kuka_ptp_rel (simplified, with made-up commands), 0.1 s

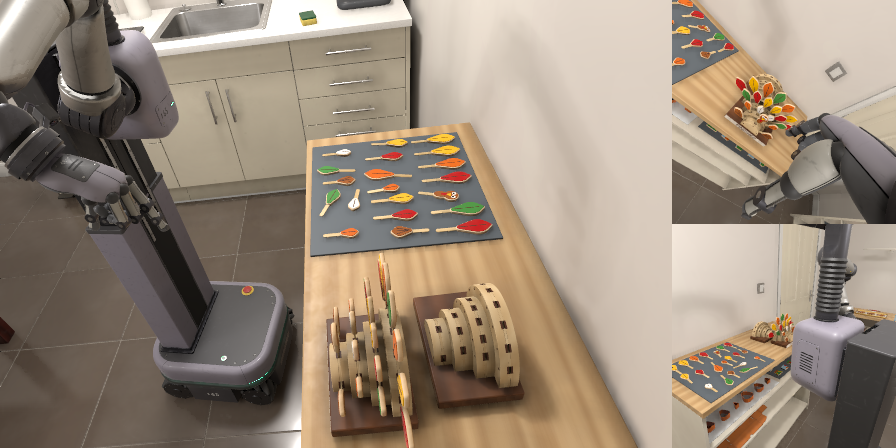R joints 152 10 -79 90 64 -76 -95, 335 -513 349, 0 0 -100, 100 0 0, 61, tips 13 -11 103, 13 89 104, 5 37 63, -9 34 55. Torso joints 823. Base. Camera 702 -900 712, -17 72 -67, 99 14 -11

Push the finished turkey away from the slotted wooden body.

PTP_REL {A1 -0.09, A2 0.21, A3 0.05, A4 -0.24, A5 0.01, A6 0.00, A7 0.06}
GRIP(60.8)
SET_base({forward 0.4, left -2.4, turn_left 0.46})
